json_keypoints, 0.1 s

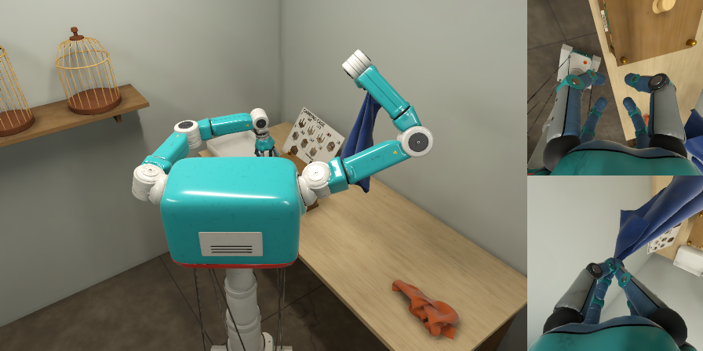R 343 -472 784, 71 -41 -57, 41 90 -14, 0, tips 0 -6 125, 3 0 126, 0 8 124, -7 0 125. L 465 -103 382, 10 -15 -98, 92 -36 14, 38, tips 0 26 123, 26 0 123, 0 -26 123, -26 0 123. Base. Camera -984 -138 1353, 81 3 -59, 2 -100 -2
{"right": {"points": [258.2, -422.3, 852.1, 339.2, -480.8, 785.0, 347.4, -462.8, 782.2], "thumb": [0.0, -5.7, 125.5], "index": [2.8, 0.0, 126.4], "middle": [0.0, 7.7, 123.7], "ring": [-6.9, 0.0, 124.6]}, "left": {"points": [453.1, -85.0, 499.7, 491.5, -113.6, 385.8, 437.7, -92.9, 377.4], "thumb": [0.0, 25.9, 122.8], "index": [26.2, 0.0, 123.0], "middle": [0.0, -25.6, 122.7], "ring": [-25.6, 0.0, 123.0]}, "base": [0.0, 0.0, 0.000]}

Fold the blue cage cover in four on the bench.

{"right": {"points": [257.8, -422.3, 852.2, 338.9, -480.9, 785.2, 347.1, -462.9, 782.3], "thumb": [0.0, 22.4, 104.9], "index": [-36.2, 0.0, 95.5], "middle": [0.0, -24.9, 96.7], "ring": [27.0, 0.0, 95.6]}, "left": {"points": [453.1, -85.0, 499.7, 491.3, -113.5, 385.8, 437.8, -92.9, 377.4], "thumb": [0.0, 25.8, 122.8], "index": [26.5, 0.0, 122.9], "middle": [0.0, -25.5, 122.7], "ring": [-25.5, 0.0, 123.0]}, "base": [0.7, 0.9, -0.015]}
